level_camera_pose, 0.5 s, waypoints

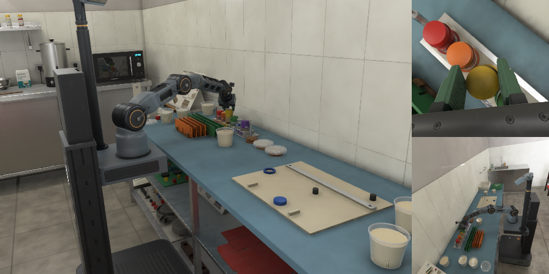R 119 466 2072, 18 73 66, 97 0 -25, 43. Base. Camera 1390, -1 30 95, 100 4 0
R530617768518573566597500475043 B500500500

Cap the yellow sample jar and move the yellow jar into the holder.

R530623769518573566597500475034
